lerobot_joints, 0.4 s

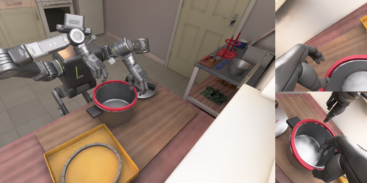R joints 147 37 -88 119 104 -84 69, 370 -65 226, 0 -1 -100, 96 29 0, 44, tips 15 18 124, 24 77 126, 6 77 126, -10 40 66, -22 39 59. L joints 125 14 -81 79 76 -99 70, 564 23 218, 0 0 -100, -99 -16 0, 44, tips 15 -17 124, 24 -77 126, 7 -77 126, -10 -40 66, -22 -39 60. Torso joints 186. Base. Camera 957 -430 720, -49 58 -65, 71 70 9
{"right_j1.pos": 147.1, "right_j2.pos": 37.0, "right_j3.pos": -87.9, "right_j4.pos": 118.9, "right_j5.pos": 104.3, "right_j6.pos": -83.7, "right_j7.pos": 68.5, "right_grip.pos": 46, "right_thumb_x.pos": 15.2, "right_thumb_y.pos": 17.7, "right_thumb_z.pos": 124.5, "right_index_x.pos": 23.6, "right_index_y.pos": 76.7, "right_index_z.pos": 125.7, "right_middle_x.pos": 6.4, "right_middle_y.pos": 76.6, "right_middle_z.pos": 125.6, "right_ring_x.pos": -10.1, "right_ring_y.pos": 40.0, "right_ring_z.pos": 66.0, "right_little_x.pos": -21.7, "right_little_y.pos": 38.5, "right_little_z.pos": 59.2, "left_j1.pos": 124.8, "left_j2.pos": 14.2, "left_j3.pos": -80.7, "left_j4.pos": 78.7, "left_j5.pos": 75.8, "left_j6.pos": -98.8, "left_j7.pos": 70.3, "left_grip.pos": 46, "left_thumb_x.pos": 14.9, "left_thumb_y.pos": -17.4, "left_thumb_z.pos": 124.2, "left_index_x.pos": 23.9, "left_index_y.pos": -76.8, "left_index_z.pos": 125.5, "left_middle_x.pos": 6.7, "left_middle_y.pos": -76.8, "left_middle_z.pos": 125.8, "left_ring_x.pos": -9.9, "left_ring_y.pos": -40.2, "left_ring_z.pos": 66.1, "left_little_x.pos": -21.6, "left_little_y.pos": -38.7, "left_little_z.pos": 59.6, "t1.pos": 185.8, "forward.pos": 0.0, "left.pos": 0.0, "turn_left.pos": 0.0}

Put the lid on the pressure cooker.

{"right_j1.pos": 146.0, "right_j2.pos": 35.7, "right_j3.pos": -86.9, "right_j4.pos": 118.4, "right_j5.pos": 104.4, "right_j6.pos": -82.3, "right_j7.pos": 66.6, "right_grip.pos": 48, "right_thumb_x.pos": 15.2, "right_thumb_y.pos": 16.1, "right_thumb_z.pos": 124.5, "right_index_x.pos": 23.6, "right_index_y.pos": 77.6, "right_index_z.pos": 125.7, "right_middle_x.pos": 6.4, "right_middle_y.pos": 77.3, "right_middle_z.pos": 125.6, "right_ring_x.pos": -10.1, "right_ring_y.pos": 40.1, "right_ring_z.pos": 65.5, "right_little_x.pos": -21.1, "right_little_y.pos": 38.6, "right_little_z.pos": 58.7, "left_j1.pos": 119.8, "left_j2.pos": 28.6, "left_j3.pos": -76.3, "left_j4.pos": 92.2, "left_j5.pos": 78.9, "left_j6.pos": -91.2, "left_j7.pos": 54.1, "left_grip.pos": 48, "left_thumb_x.pos": 15.0, "left_thumb_y.pos": -17.1, "left_thumb_z.pos": 124.2, "left_index_x.pos": 23.9, "left_index_y.pos": -77.5, "left_index_z.pos": 125.5, "left_middle_x.pos": 6.7, "left_middle_y.pos": -77.5, "left_middle_z.pos": 125.7, "left_ring_x.pos": -9.9, "left_ring_y.pos": -40.2, "left_ring_z.pos": 65.7, "left_little_x.pos": -21.4, "left_little_y.pos": -38.7, "left_little_z.pos": 59.6, "t1.pos": 186.1, "forward.pos": -0.1, "left.pos": 0.0, "turn_left.pos": 0.0}
